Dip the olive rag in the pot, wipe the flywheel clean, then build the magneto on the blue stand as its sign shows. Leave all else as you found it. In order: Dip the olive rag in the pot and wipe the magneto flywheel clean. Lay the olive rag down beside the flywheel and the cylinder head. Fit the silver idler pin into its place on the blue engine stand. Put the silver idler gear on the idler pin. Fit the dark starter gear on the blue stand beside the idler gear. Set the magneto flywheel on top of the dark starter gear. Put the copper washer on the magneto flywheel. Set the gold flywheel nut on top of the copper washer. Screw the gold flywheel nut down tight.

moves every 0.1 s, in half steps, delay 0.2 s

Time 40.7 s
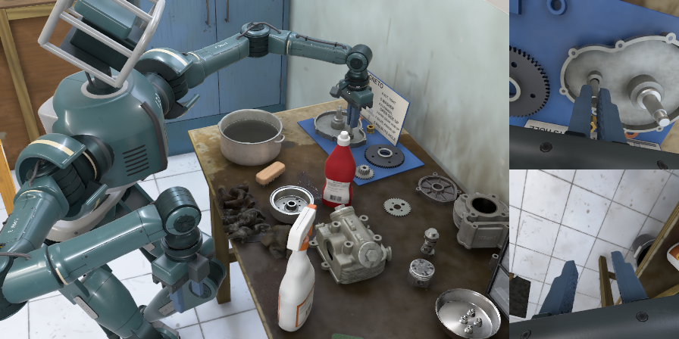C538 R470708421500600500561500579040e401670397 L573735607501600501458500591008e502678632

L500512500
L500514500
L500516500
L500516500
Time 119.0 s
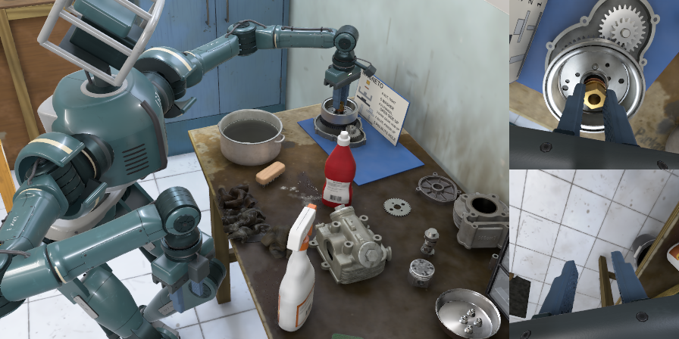C538 R470708421500600500561500579040e400669397 L566728623500600500425501434021e492681641

L502500501500588500500
L502500501501610498500
L502500501501612498500
L500500500500612500500
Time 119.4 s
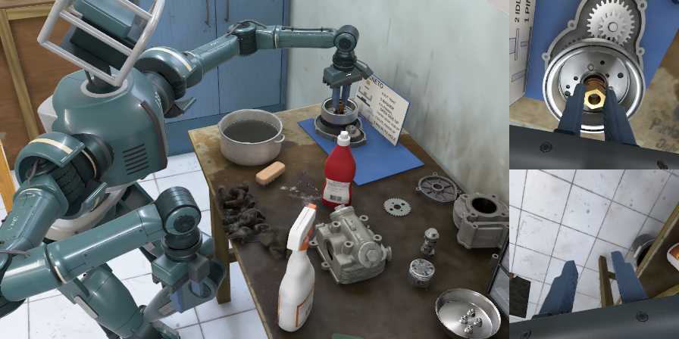C538 R470708421500600500561500579040e400669397 L566728623500600500412500452021e493681641

L500500500501612498500
L500500500501612498500e495496504
L499500502499612497500
L499500502499612497500
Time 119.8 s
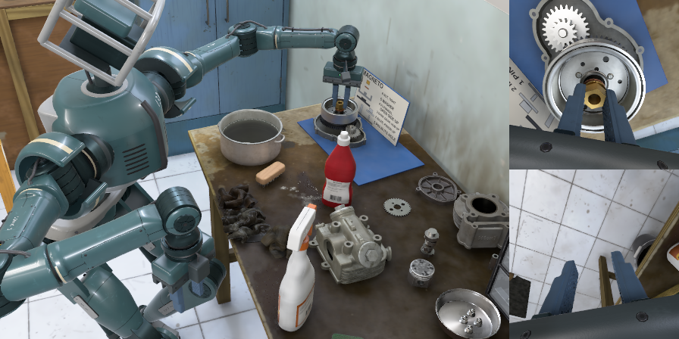C538 R470708421500600500561500579040e400669397 L566728623500600500405500533021e493682640

L499500502499612497500
L499500502498612499500
L499500502498612499500
L499500502499610497500e495494504
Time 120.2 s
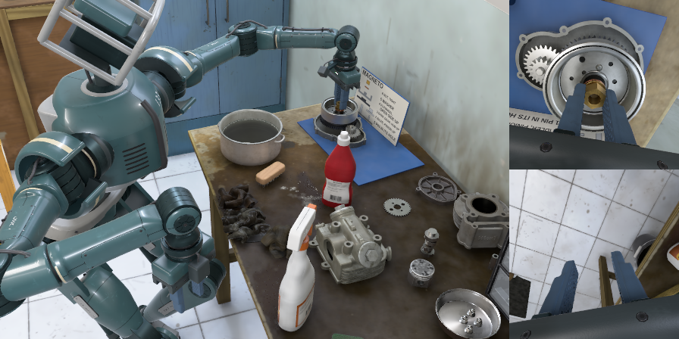C538 R470708421500600500561500579040e400669397 L566728623500600500470500595021e493681640

Re503506499 L498500503498612499500
L498500503498612499500
L498500503498610499500e495498504
L498500503498610499500
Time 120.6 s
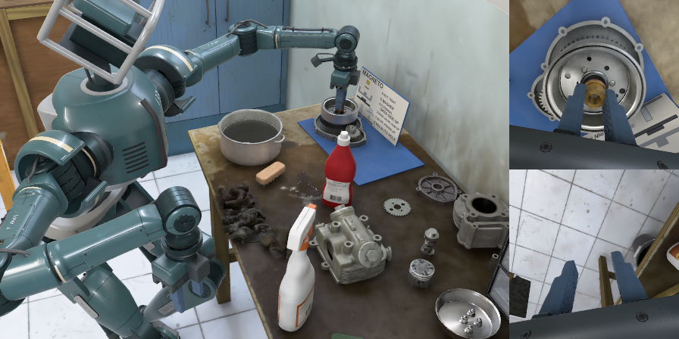C538 R470708421500600500561500579040e400669397 L566728623500600501550499586021e493681640

L500500504498610499500
L500500504498612499500
L500500504498612499500
L500500504498612499500
